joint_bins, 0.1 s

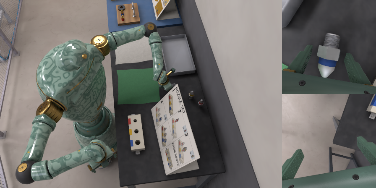R joints 130 65 -111 117 -111 112 -142, 415 -313 215, -1 0 -100, 43 90 0, 110. L joints 100 55 -115 111 87 -93 -35, 491 338 26, 25 32 -92, 80 -60 1, 67. Torso joints 313. Base. Camera 756 -468 1402, -26 42 -87, 89 46 -4

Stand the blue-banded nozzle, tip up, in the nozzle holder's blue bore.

128 128 128 128 128 128 128 255 127 122 123 132 121 116 146 154 128 128 128 128
